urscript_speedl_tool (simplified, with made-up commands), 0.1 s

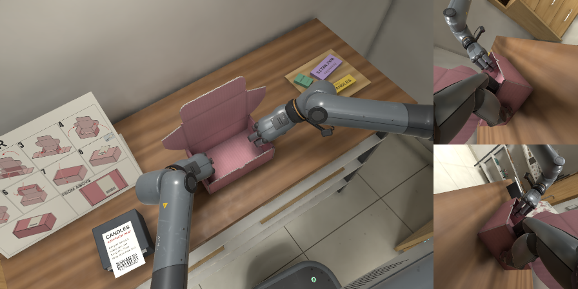R 71 819 463, -31 90 30, -84 -11 -54, 5, tips 15 37 123, 25 59 122, 6 59 123, -14 43 56. L -111 822 357, -15 91 39, -88 6 -46, 4, tips 17 -37 122, 24 -57 123, 6 -57 123, -14 -43 57. Base. Camera 858, -7 88 48, 100 7 0

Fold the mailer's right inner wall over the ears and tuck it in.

right: speedl(in_tool([0.018, 0.003, 0.012, 0.00, 0.00, 0.00]), a=5)
right: rq_move(254)
right: set_thumb([0.000, 0.000, 0.000])
right: set_index([0.000, 0.000, 0.000])
right: set_middle([0.000, 0.000, 0.000])
right: set_ring([0.000, 0.000, 0.000])
left: speedl(in_tool([0.000, 0.000, 0.000, 0.00, 0.00, 0.00]), a=5)
left: rq_move(255)
left: set_thumb([0.000, 0.000, 0.000])
left: set_index([0.000, 0.000, 0.000])
left: set_middle([0.000, 0.000, 0.000])
left: set_ring([0.000, 0.000, 0.000])
set_base([0.000, 0.000, -0.01])
